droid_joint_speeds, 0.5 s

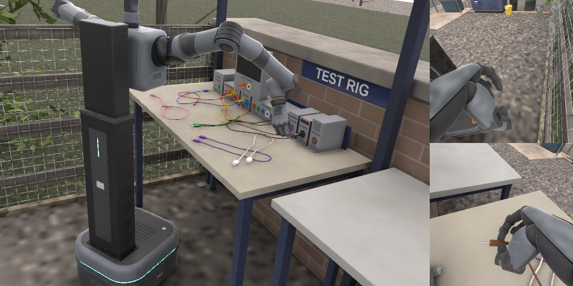R joints 66 124 -108 94 -100 68 -15, 237 -697 929, 27 -34 -90, -95 -24 -19, 0, tips 16 33 108, 25 54 109, 6 45 64, -14 43 57. L joints 86 110 -107 120 -86 102 44, 281 438 992, 5 47 -88, 97 18 15, 18, tips 17 -22 108, 26 -71 109, 6 -44 74, -13 -41 66. Torso joints 677. Base. Camera -1252 -1207 1568, 79 46 -41, 53 -85 7

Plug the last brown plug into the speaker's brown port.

[-0.12, -0.25, -0.15, -0.48, 0.11, -0.69, -0.82, 1.00, 0.000, 0.000, 0.000, 0.000, 0.000, 0.000, 0.000, 0.000, 0.000, 0.000, 0.000, 0.000, 0.00, 0.00, 0.00, 0.00, 0.00, 0.00, 0.00, 0.81, 0.000, 0.000, 0.000, 0.000, 0.000, 0.000, 0.000, 0.000, 0.000, 0.000, 0.000, 0.000, 0.000, 0.000, 0.000, 0.000]
